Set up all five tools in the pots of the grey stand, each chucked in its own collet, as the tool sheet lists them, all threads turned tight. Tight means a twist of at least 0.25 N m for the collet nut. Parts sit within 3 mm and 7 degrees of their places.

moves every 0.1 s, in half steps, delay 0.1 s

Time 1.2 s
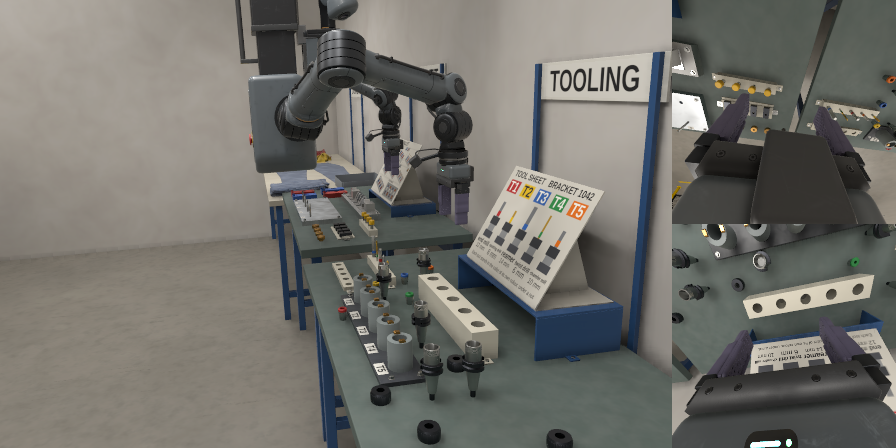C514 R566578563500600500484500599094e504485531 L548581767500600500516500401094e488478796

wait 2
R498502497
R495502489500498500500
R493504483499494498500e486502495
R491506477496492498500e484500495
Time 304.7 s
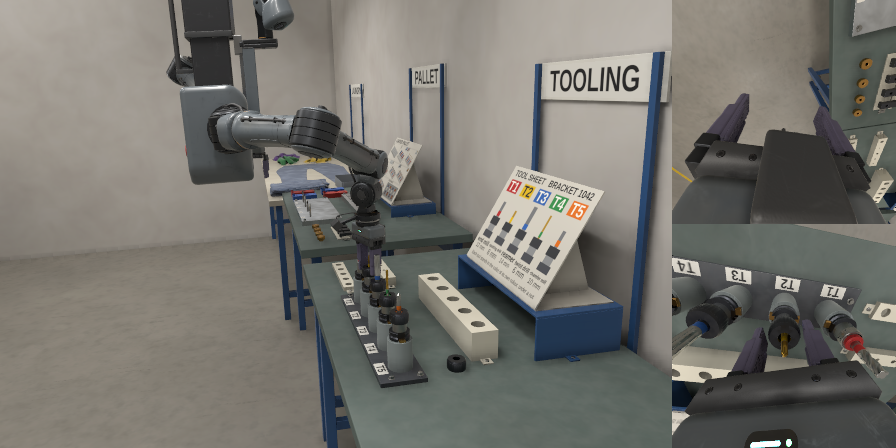C514 R517620597500600500435500576051e489520536 L409585805500600500597500476094e357475769

R500500500500394500500
R500498500500394500500
R500500500500394500500e504492505
R500500500500394500500
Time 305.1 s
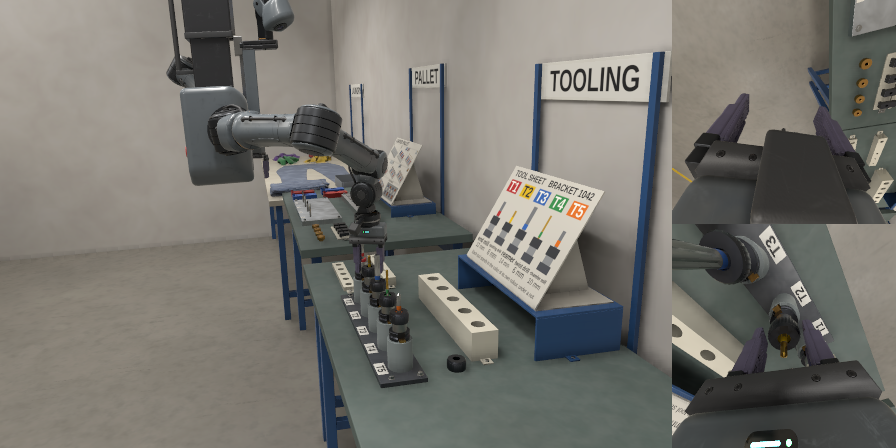C514 R516620597500600500400500505051e489519537 L409585805500600500597500476094e357476769

R500500500500394500500
R500500500500394500500e502492503
R500500500500394500500
R500500500500394500500
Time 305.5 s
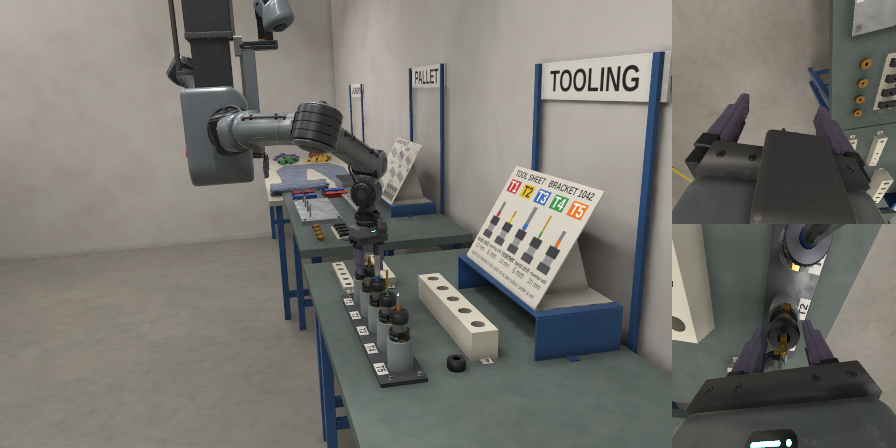C514 R516621597500600500428500431051e490517538 L409585805500600500597500476094e357476768

R500500500500396500500
R500500500500394500500
R500500500502394499500
R500500500502394499500
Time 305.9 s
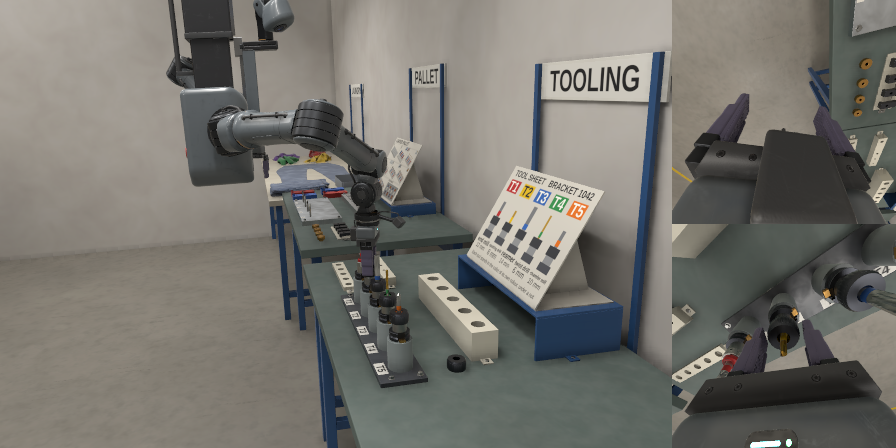C514 R516620597500600500490500401051e490517538 L409585805500600500597500476094e357476768

R500500500500394500500
R500500500500394500500
R500500500500394500500e499510498
R500500500500394500500
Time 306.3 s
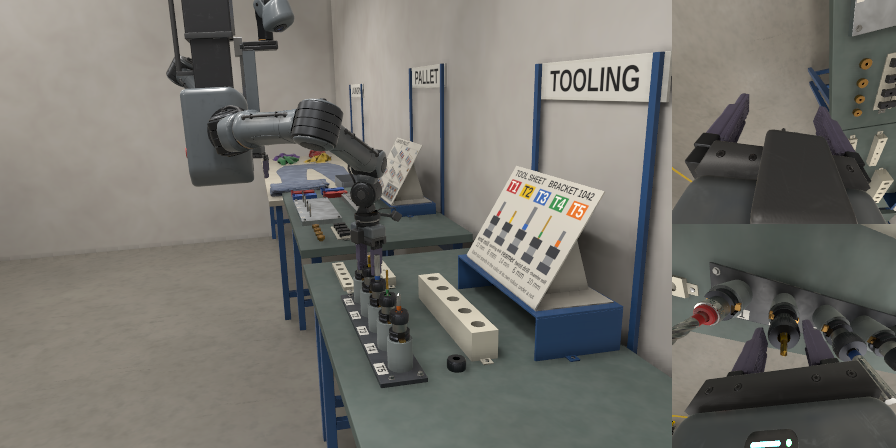C514 R517620597500600500565500424051e490517538 L409585806500600500597500476094e357476768

R500500500500396500500
R500500500500394500500
R500500500500394500500e504488505
R500500500500394500500
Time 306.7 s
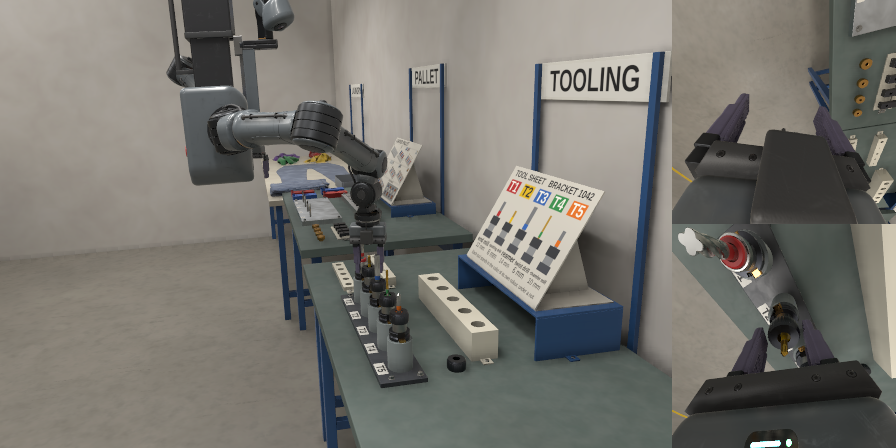C514 R516620597500600500600500505051e490517538 L409585805500600500597500476094e357476769

R500498500500394500500
R499500498500400500460
R500500500500432500460
R500500500500466500460
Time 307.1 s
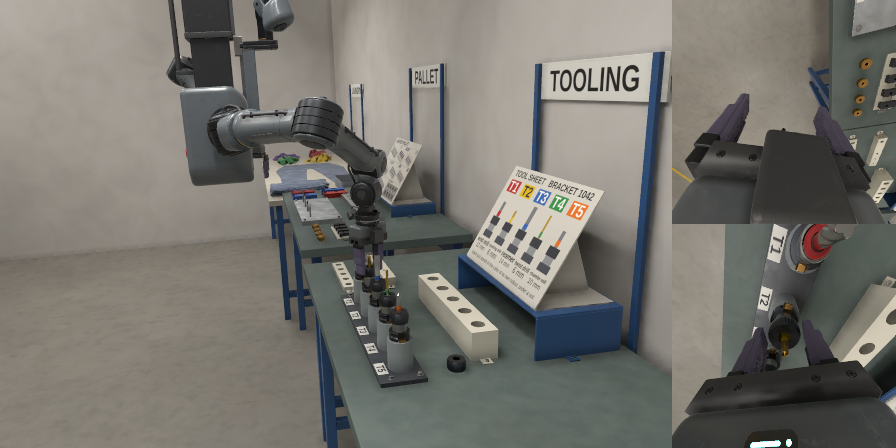C514 R516620597500600500569500572051e490516538 L409585805500600500597500476094e357476769

hold
R502500499500498500460
R502500499500500500490
R500500500500500500490
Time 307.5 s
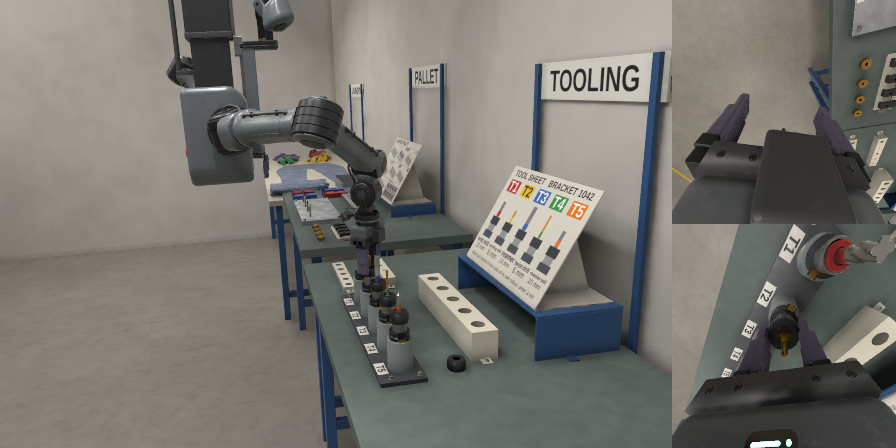C514 R516620597500600500562500578040e490516538 L409585806500600500597500476094e357476769

R500500500500500500490
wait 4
R500500500500544500500e501496502
R500500500500590500500
R500500500500606500500
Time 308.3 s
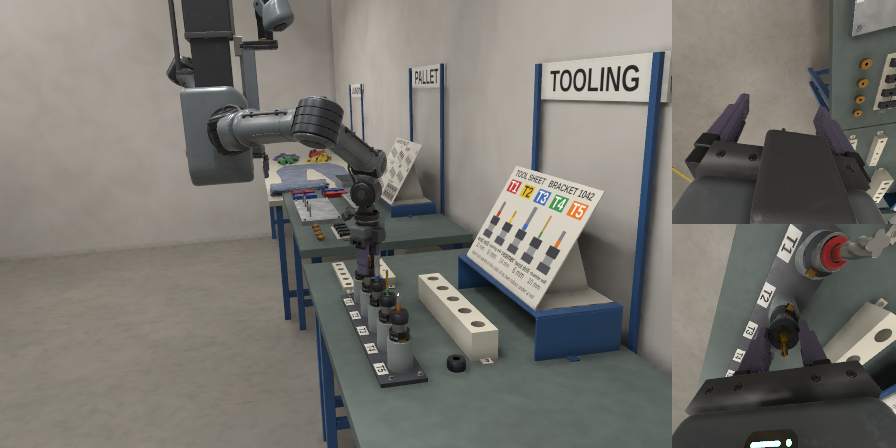C514 R516620597500600500579500562040e490516538 L409585805500600500597500476094e357476769

R502500499500606500500
R502500499500606500500e499502498
R500500500500606500500
R500500500500606500500
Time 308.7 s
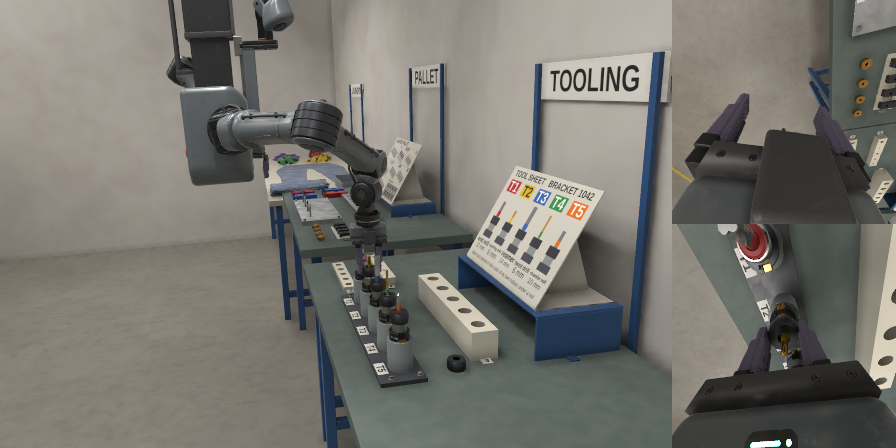C514 R516620597500600500600500496040e490517537 L409585806500600500597500476094e357476769

R500500500500606500500
R500500500500606500500
R500500500500606500500e498502497
R500500500500606500500
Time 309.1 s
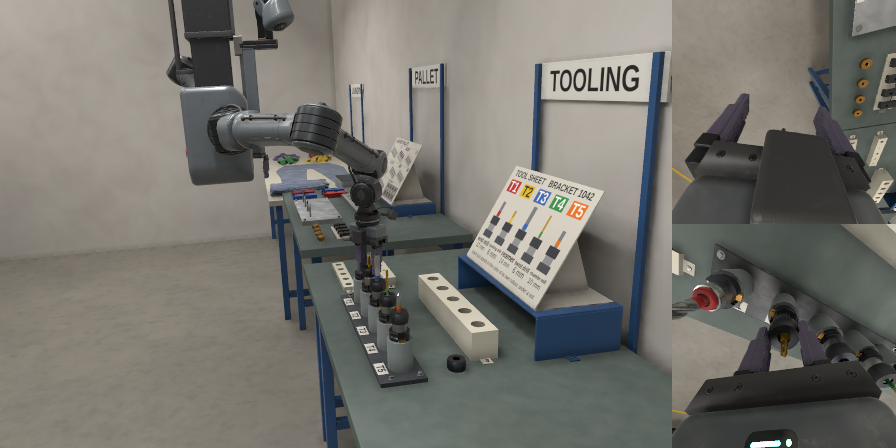C514 R517620597500600500558500418040e489519537 L409585806500600500597500476094e357475769

R500500500500606500500
R500500500500606500500
R500500500500606500500e499504498 Le502500499
R500500500500606500500
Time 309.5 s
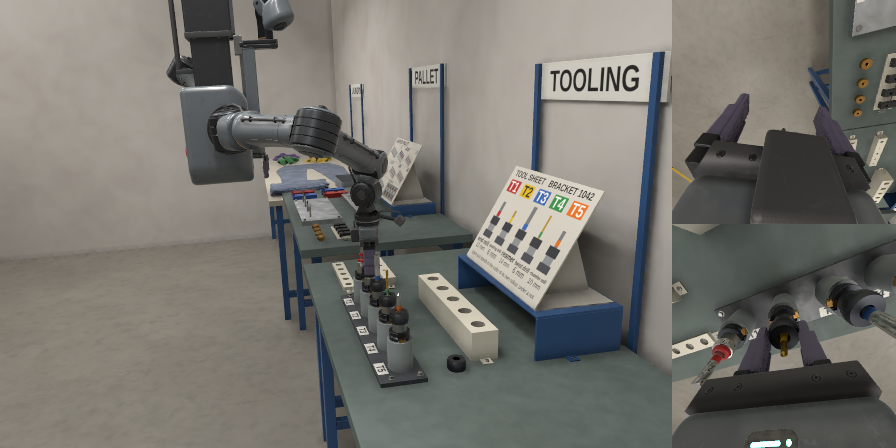C514 R517621597500600500491500400040e489521536 L409585805500600500597500476094e357475769

R500500500500606500500
R500500500500606500500e499504498
R500500500500606500500
R500500500500606500500
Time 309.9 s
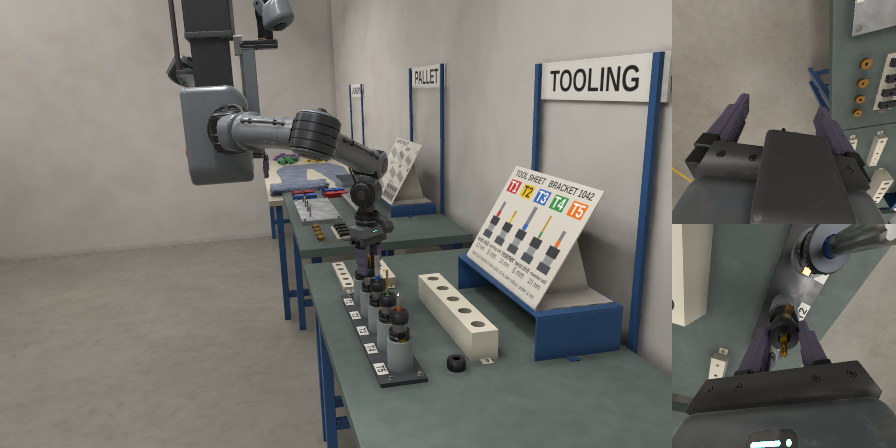C514 R516621597500600500422500438040e488522536 L409585805500600500597500476094e357475769

R500500500500606500500e498506497
R500500500500606500500
R500500500500606500500
R500500500500606500500e500502500
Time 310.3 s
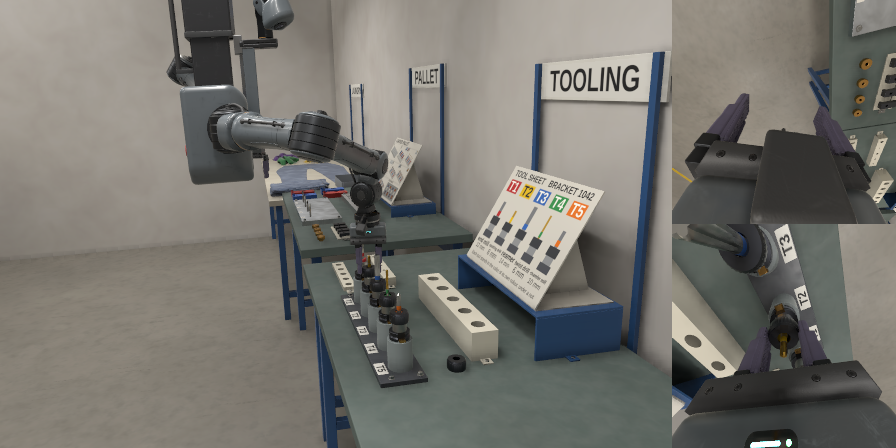C514 R516621597500600500401500514040e488523536 L409585805500600500597500476094e357475769

R500500500500606500500
R500500500500606500500
R500500500500606500500
R500500500500606500500e500504500
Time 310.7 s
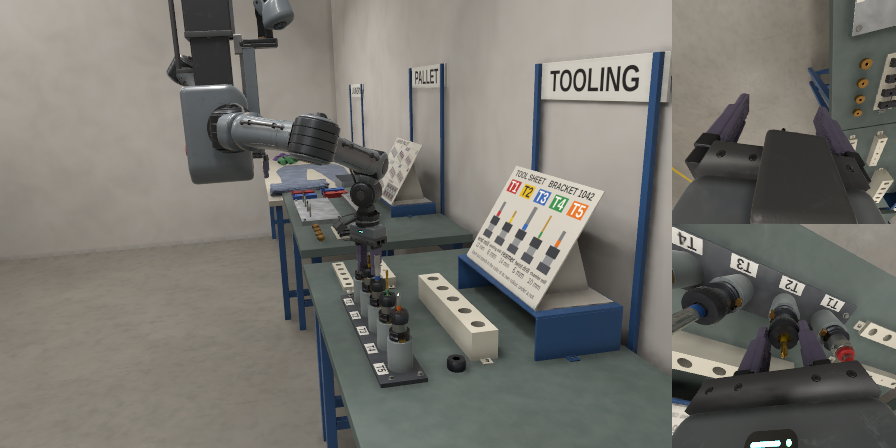C514 R516621597500600500451500587040e488525535 L409585805500600500597500476094e357475769

R500500500500600500511
R502500499500570500500
R502500499500536500500
hold
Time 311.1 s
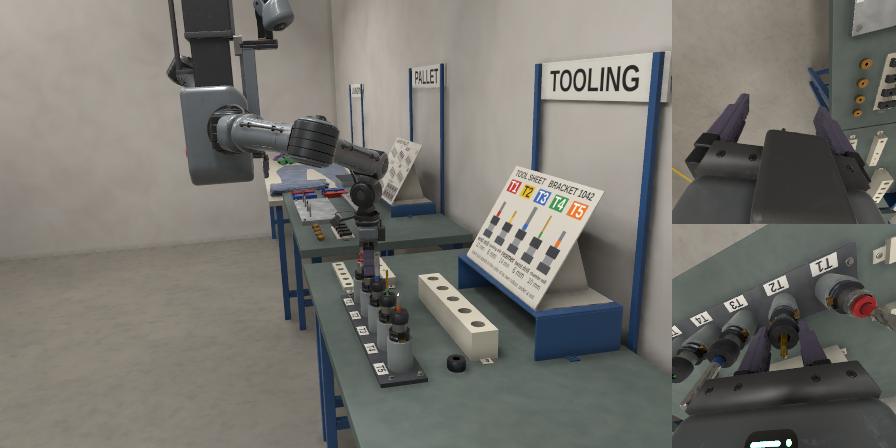C514 R516621597500600500507500600040e487525535 L409585806500600500597500476094e357475769

R500500500500502500500
hold
hold
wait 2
R500500500500456500500e504490502
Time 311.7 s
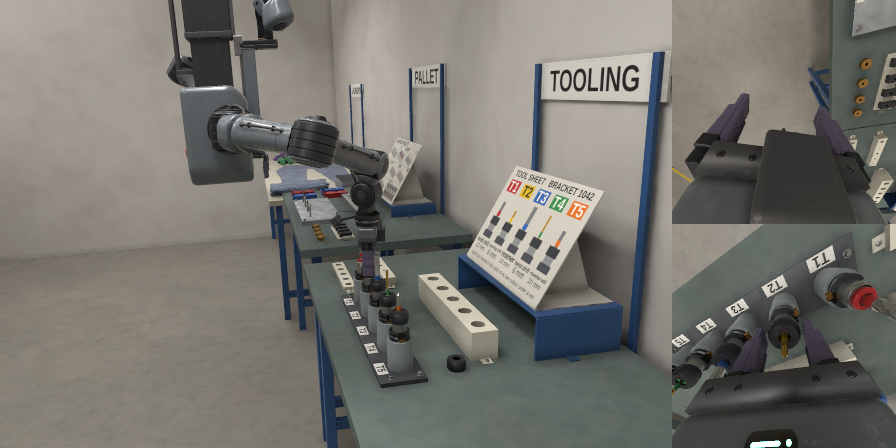C514 R516621597500600500513500599051e487526535 L409585805500600500597500476094e357475769

R500500500500410500500
R500500500500396500500
R498500501500394500500
R500500500500394500500
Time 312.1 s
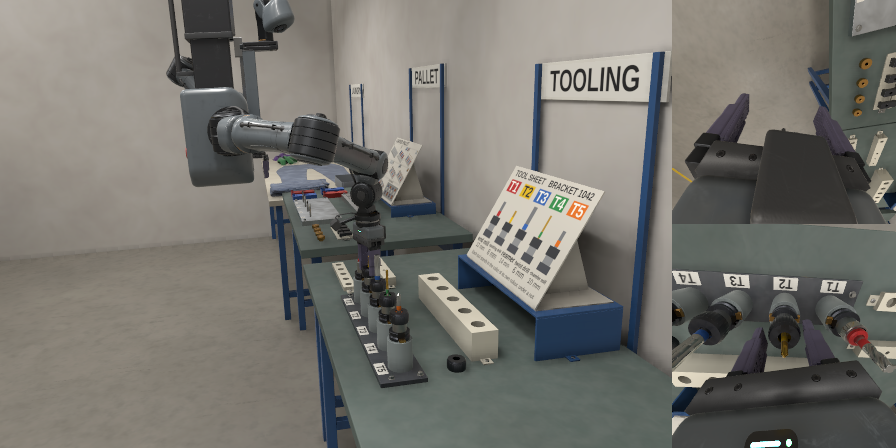C514 R517621597500600500452500588051e488524535 L409585805500600500597500476094e357476768

R500500500500394500500e502492503
R500500500500396500500
R500500500500394500500
R499502498500394500500e500494500
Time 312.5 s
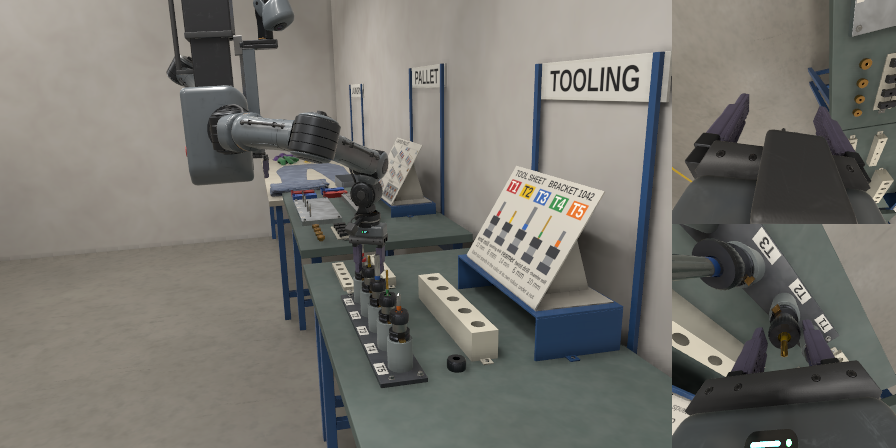C514 R517621597500600500403500525051e488523536 L409585806500600500597500476094e357475769

R500500500500396500500
R501498502500394500500
R500500500500394500500e502492503
R499500498500394500500
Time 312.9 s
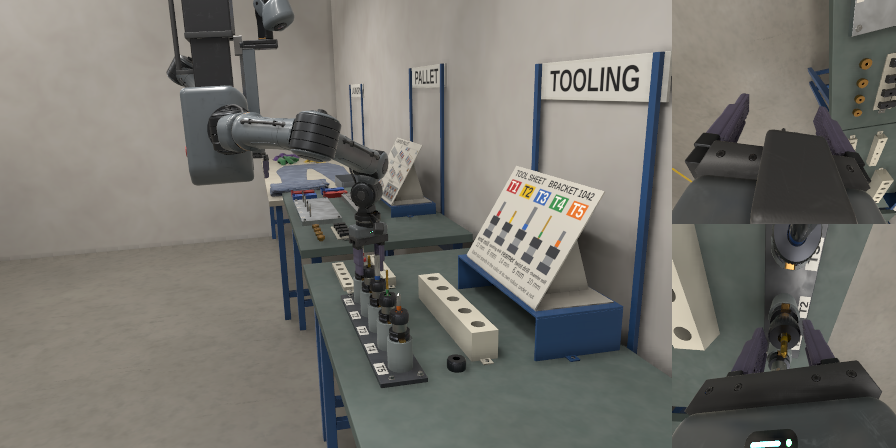C514 R516621597500600500421500439051e489522536 L409585806500600500597500476094e357475769

R500500500500394500500
R501500502500396500500e503490500
R501500502502396499500
R500500500500394500500
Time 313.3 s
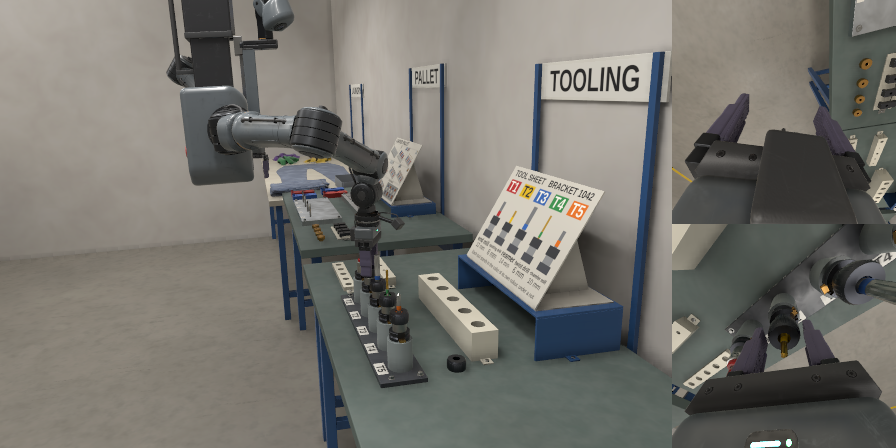C514 R517621597500600500479500402051e489521537 L409585806500600500597500476094e357475769

R499500498500394500500
R500500500500394500500e502492503
R500500500500394500500
R500498500502394499500
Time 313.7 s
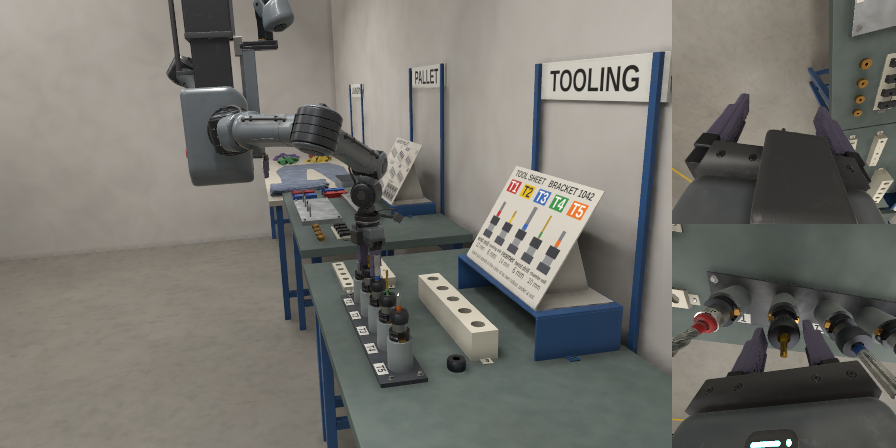C514 R517621597500600500565500424051e490519537 L409585805500600500597500476094e357476768

R500500500500396500500e502490503
R500500500500396500500
R502500499500394500500
R500500500500394500500e504492505
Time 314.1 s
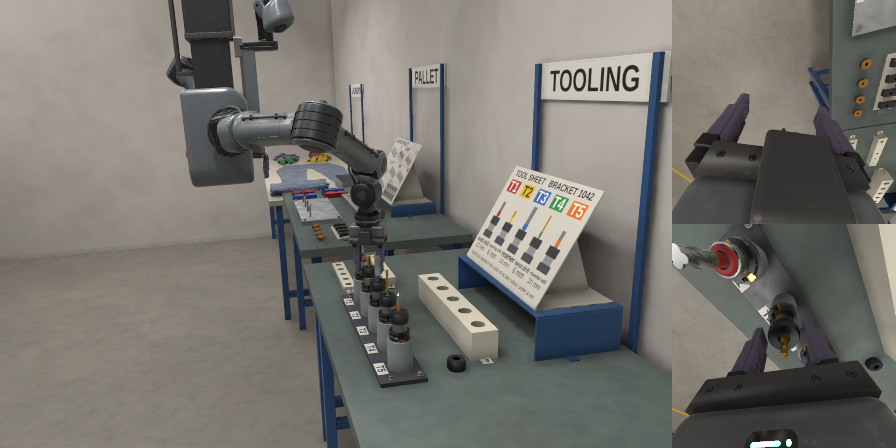C514 R517621597500600500599500484051e490518537 L409585806500600500597500476094e357476768

R500500500500394500500
R500500500500394500500e499508498
R499500498500402500460
R500500500500432500460
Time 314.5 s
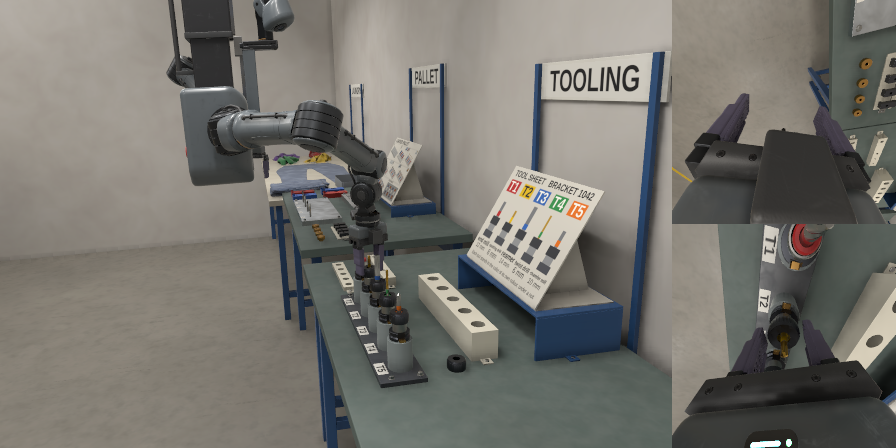C514 R516621597500600500580500560051e490517537 L409585805500600500597500476094e357476769

R500500500500466500460
R500500500500488500500
R500500500500496500460
hold
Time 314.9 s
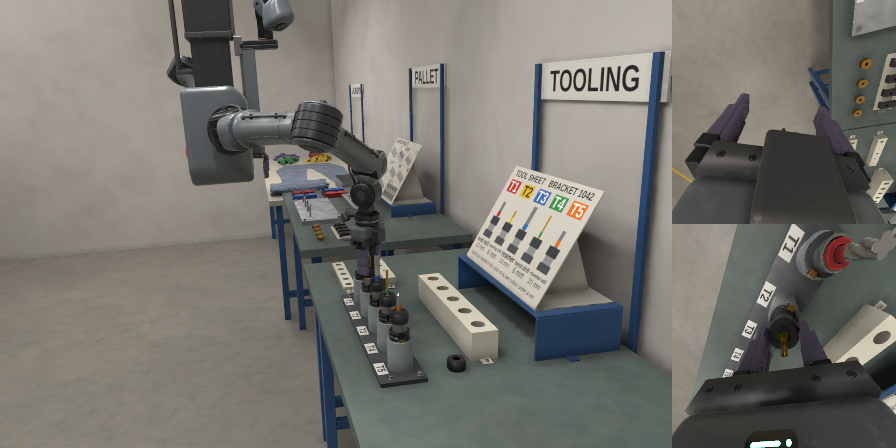C514 R517621597500600500563500578041e490518537 L409585806500600500597500476094e357475769

hold
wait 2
R500500500500546500500
R500500500500590500500
R500500500500604500500e498504497
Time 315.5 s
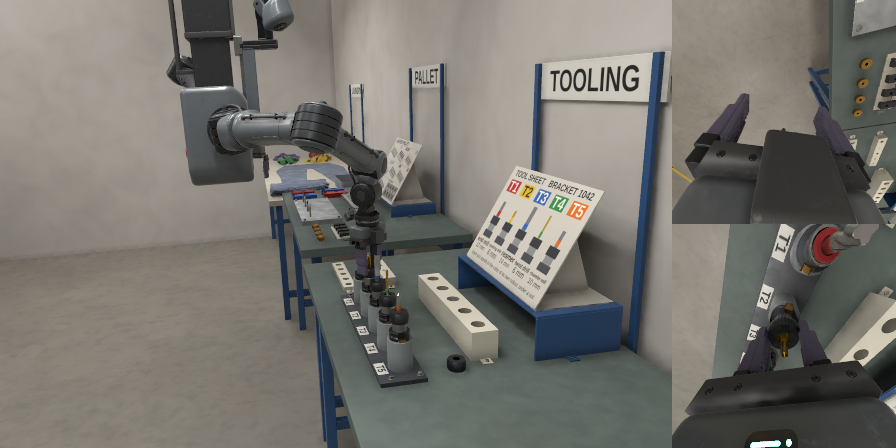C514 R516621597500600500585500552041e489519537 L409585805500600500597500476094e357475769

R500500500500606500500
R500500500500606500500
R500500500500606500500e499504498 Le500500500
R500500500500606500500
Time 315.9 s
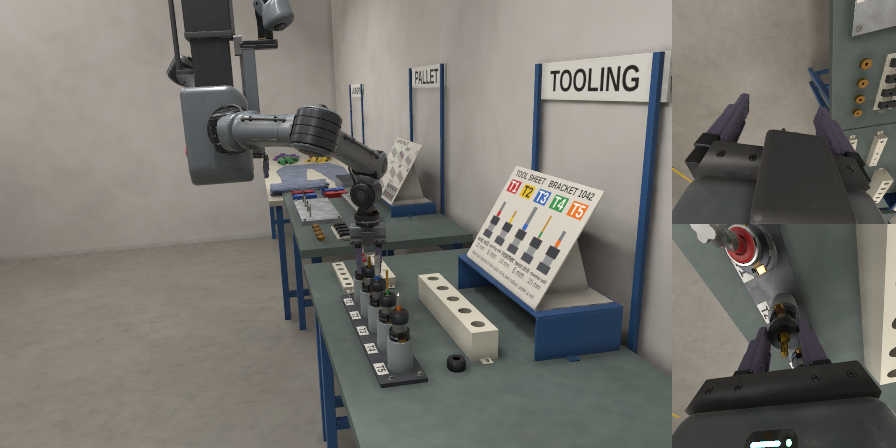C514 R516621597500600500599500484041e489520537 L409585806500600500597500476094e357475769

R500500500500606500500
R500500500500606500500
R500500500500606500500e499502498 Le500500500
R500500500500606500500
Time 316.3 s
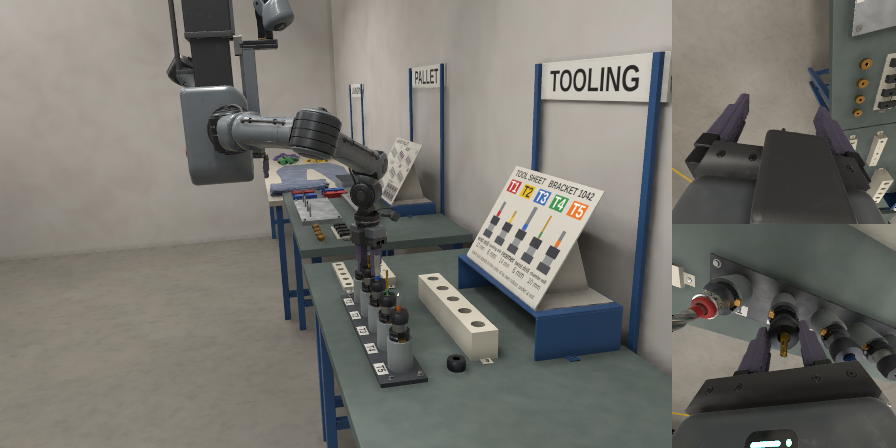C514 R516621597500600500548500412041e489521536 L409585806500600500597500476094e357475769

R500500500500606500500
R502500499500606500500
R502500499500606500500e499504498
R502500499500606500500
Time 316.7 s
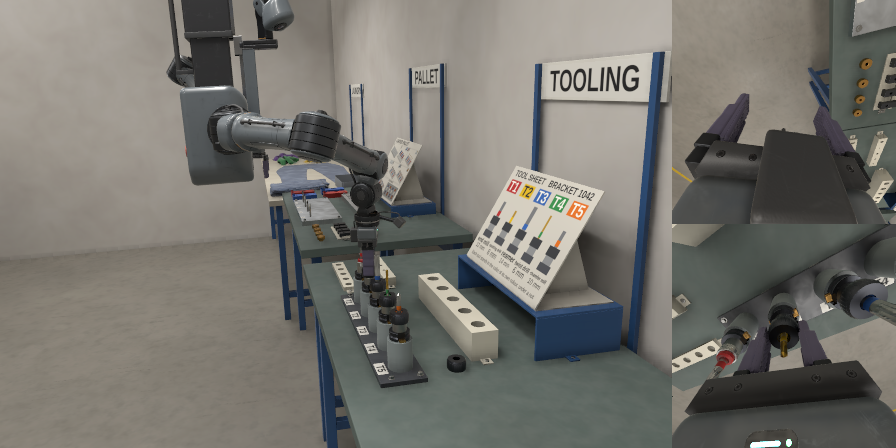C514 R516621597500600500480500402041e488523536 L409585806500600500597500476094e357475769

R502500499500606500500
R502500499500606500500e499504498
R502500499500608500500
R502500499500606500500
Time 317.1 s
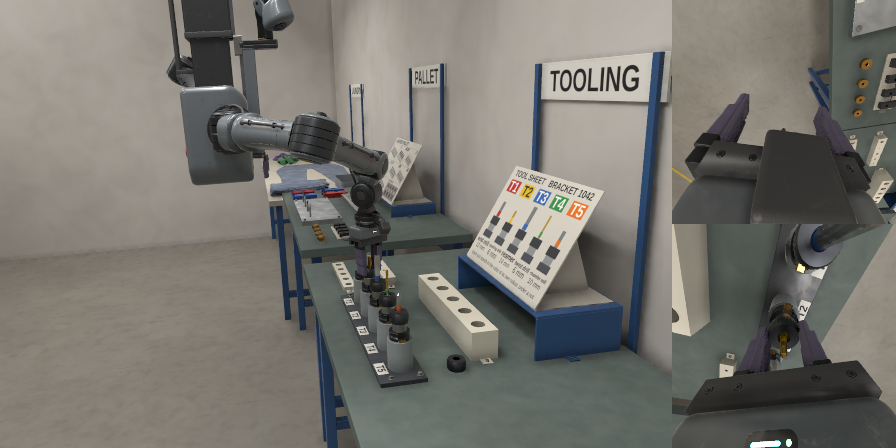C514 R516621597500600500415500448041e488524536 L409585806500600500597500476094e357475769

R502500499500606500500e500502500
R502500499500606500500
R500500500500606500500
R500500500500606500500
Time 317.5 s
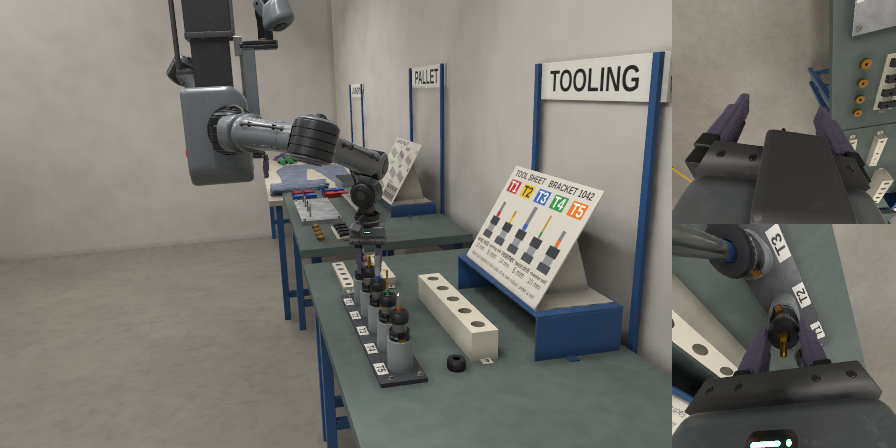C514 R516621597500600500403500526041e488525535 L409585806500600500597500476094e357476769

R500500500500606500500e500502500
R500500500500606500500
R500500500500606500500
R500500500500606500500
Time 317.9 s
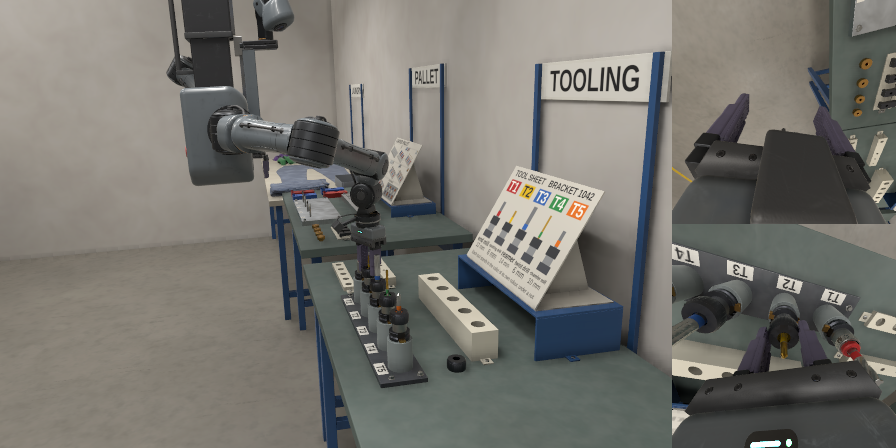C514 R517621597500600500461500592041e487526535 L409585805500600500597500476094e357476769

R500500500500600500510e500500500
R500500500500568500500
R500500500500534500500
R500500500500514500500
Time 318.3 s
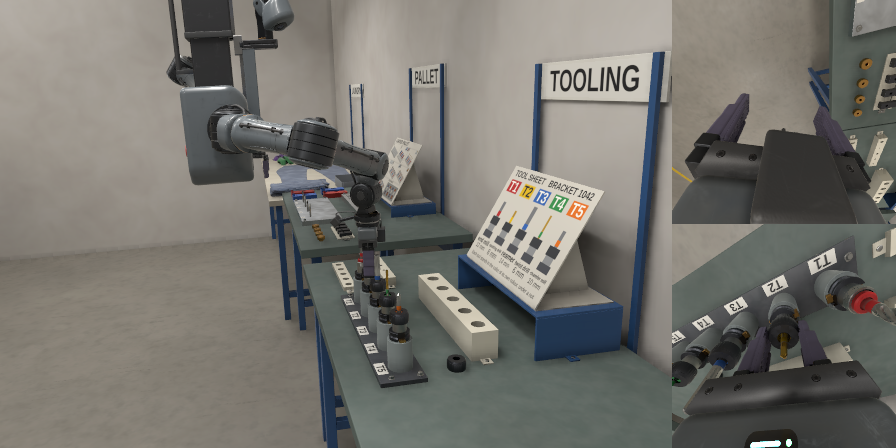C514 R517621597500600500513500599041e487527535 L409585805500600500597500476094e357475769

hold
hold
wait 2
R500500500500454500500
R500500500500410500500
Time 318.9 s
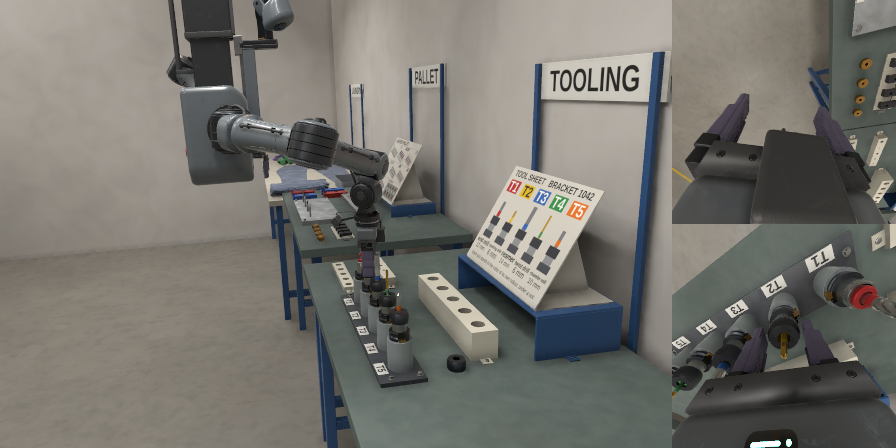C514 R517621597500600500515500599051e487527535 L409585805500600500597500476094e357475769

R500500500500396500500
R500500500500396500500e504488502
R500500500500394500500
R500500500500394500500
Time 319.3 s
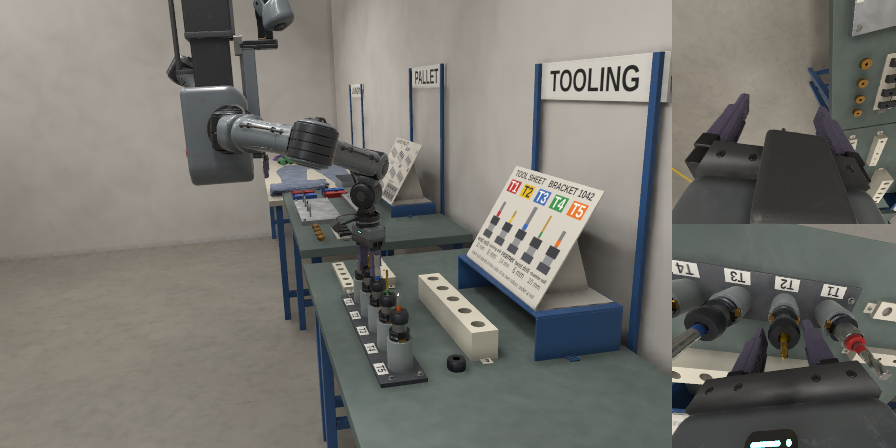C514 R517621597500600500436500577051e487525535 L409585805500600500597500476094e357476769

R500500500500394500500
R500500500500394500500
R500500500499394498500e502494503
R500500500499394498500
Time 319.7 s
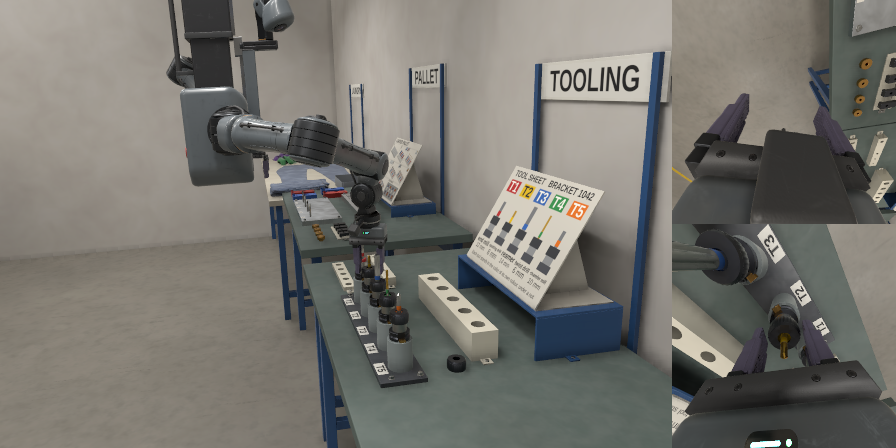C514 R517621597500600501401500517051e487525535 L409585805500600500597500476094e357476769

R500500500500394500500
R499502498500396500500e504490502
R502500499500396500500
R500498500500394500500
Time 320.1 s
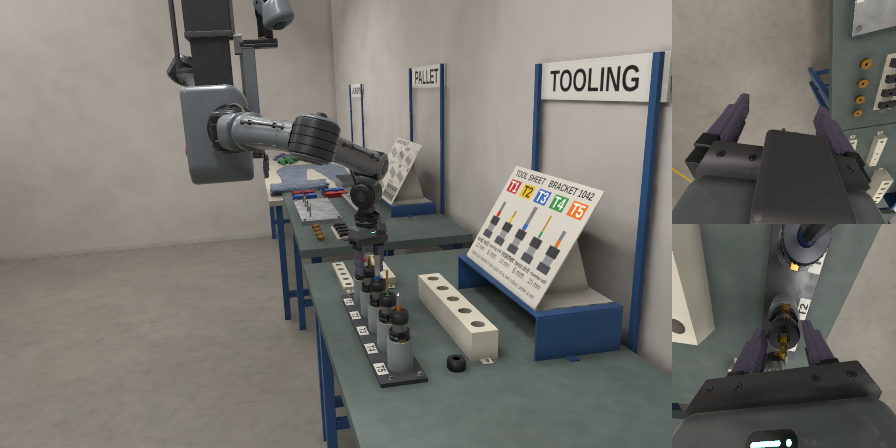C514 R517621597500600500426500433051e488523536 L409585805500600500597500476094e357476769

R498498501500394500500
R500500500500394500500
R500500500500394500500e504494502
R500500500500394500500
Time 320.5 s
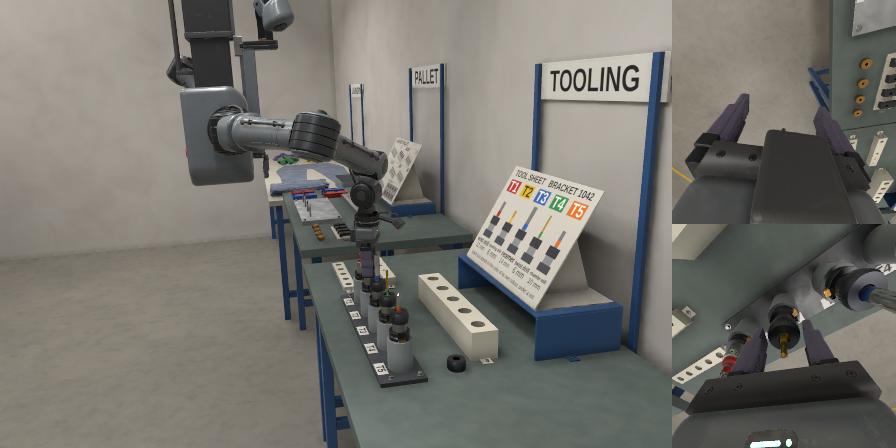C514 R516621597500600500488500401051e488523536 L409585805500600500597500476094e357476769

R500500500500394500500
R500500500500394500500e502490499
R500500500500394500500
R501500502500394500500
